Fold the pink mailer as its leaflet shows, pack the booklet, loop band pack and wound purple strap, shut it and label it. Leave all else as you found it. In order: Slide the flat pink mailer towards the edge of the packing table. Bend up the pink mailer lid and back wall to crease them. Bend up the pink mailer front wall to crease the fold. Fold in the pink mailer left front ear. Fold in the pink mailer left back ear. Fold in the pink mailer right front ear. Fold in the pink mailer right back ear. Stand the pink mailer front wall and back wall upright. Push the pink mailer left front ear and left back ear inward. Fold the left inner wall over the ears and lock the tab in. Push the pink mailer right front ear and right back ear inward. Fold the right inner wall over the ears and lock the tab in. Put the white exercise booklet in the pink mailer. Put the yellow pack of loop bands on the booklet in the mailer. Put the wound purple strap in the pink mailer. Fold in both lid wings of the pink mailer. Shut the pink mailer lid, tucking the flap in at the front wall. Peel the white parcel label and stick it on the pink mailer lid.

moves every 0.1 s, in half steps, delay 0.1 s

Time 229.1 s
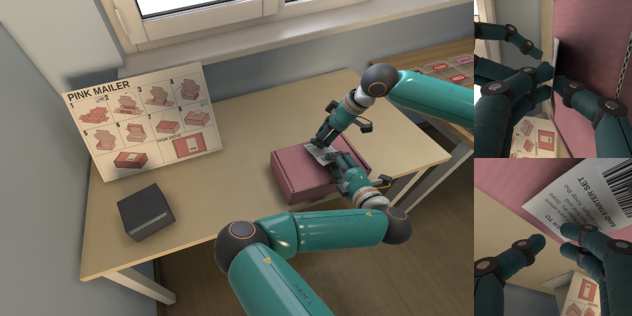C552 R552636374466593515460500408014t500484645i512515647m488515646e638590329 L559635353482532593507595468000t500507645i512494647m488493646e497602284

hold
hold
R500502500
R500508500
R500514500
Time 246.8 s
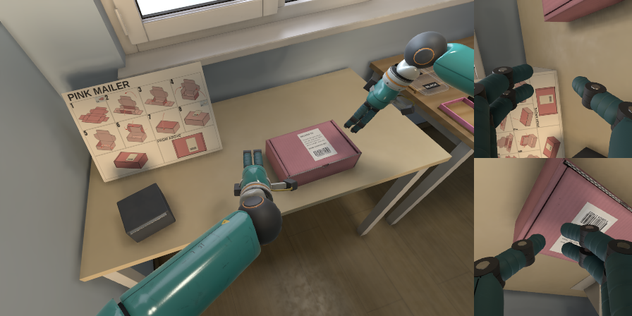C552 R574627380468594508447489416014t500485645i512515646m488516646e652587331 L504620337497558582502582442040t500529646i512472646m488472647e461564233

R426534502516478501500t500498501i500501501m500500501
R437536489506490501500
R448534486
R464534487
R483534495
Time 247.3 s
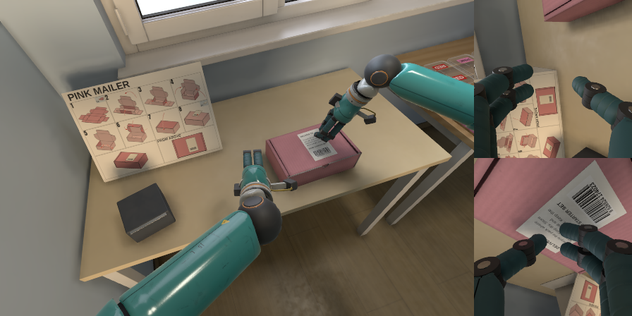C552 R555636380465593513465500406013t500485645i512515647m488515647e635589329 L503620337498558582502582443040t500529646i512472646m488472647e461564233

R494530499
R500522500
R502524502 L500502502
hold
R503518505i500504503
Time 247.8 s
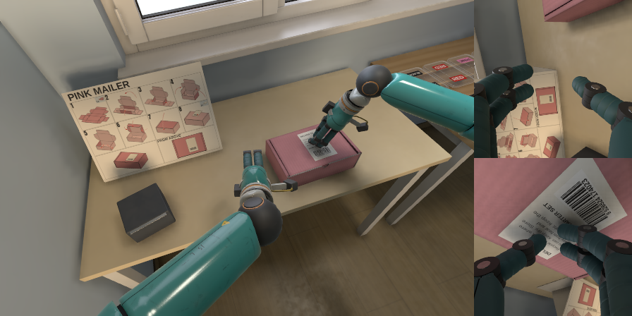C552 R552640379465593513465500406012t500484645i512512644m488515647e633591328 L504620337498557582502582443040t500529646i512472646m488472647e461564233

R503514505i500504504
R503504507i500505504
R500492512i500505504
R493488525
R484490540502500500500
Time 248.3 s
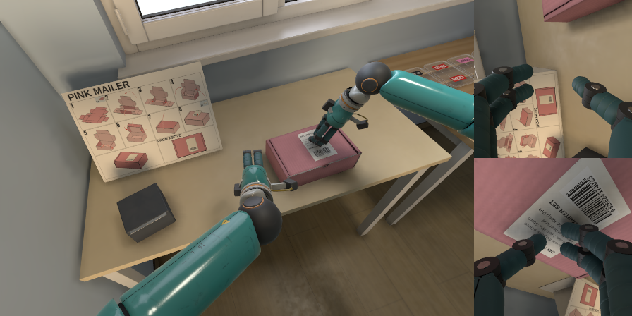C552 R552639381466593513465500406014t500484645i512517648m488515647e632590328 L504621337498558582502582442040t500529646i512472646m488472647e461564233

R486500540i500498499
R491514525
R497522514
R501524506i500499499
R503526505i500499500
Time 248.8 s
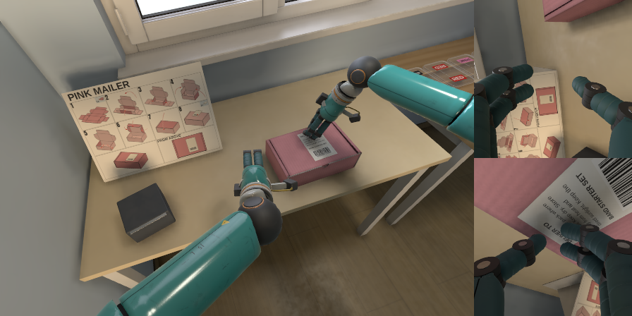C552 R549639387465593513465500406014t500484645i512516646m488515647e620584324 L504620337498557582502582443040t500529646i512472646m488472647e461564233

Ri500499501
R505524507
hold
Ri500499503
hold
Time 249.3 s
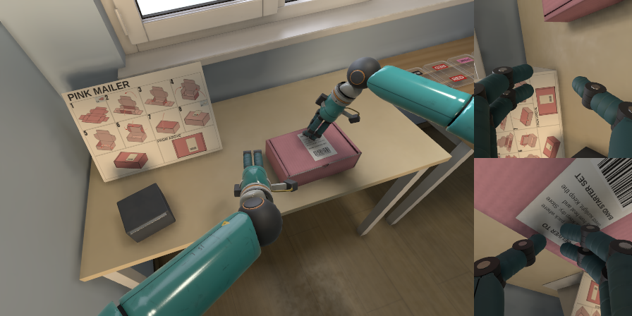C552 R549639387465593513465499406013t500484645i512515645m488515647e619584323 L504620337498557582502582443040t500529646i512472646m488472647e461564233

Ri500499504
hold
hold
R509506506500504498500i500500503
R515488505498506498500t500495500i500505503m500504500
R533472498494512499500t500487500i500515501m500513500
